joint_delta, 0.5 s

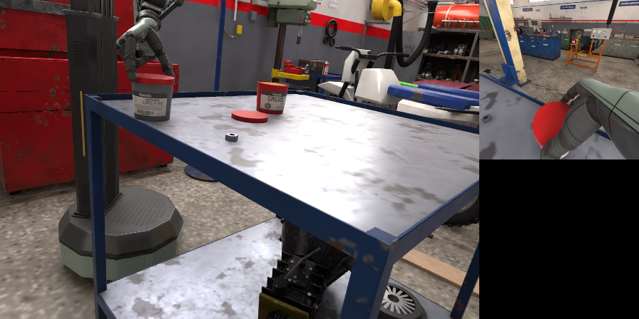R joints 67 17 103 -16 -75 66, 307 -615 990, 44 -30 -84, -56 -83 0, 71, tips 19 -5 149, 19 116 150, 8 53 76, -13 51 68. Torso joints 701. Camera 557 -1479 1092, -1 94 -33, 99 4 10

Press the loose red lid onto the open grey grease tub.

R499492478497529510485t503546500i503455499m500500500r500500501
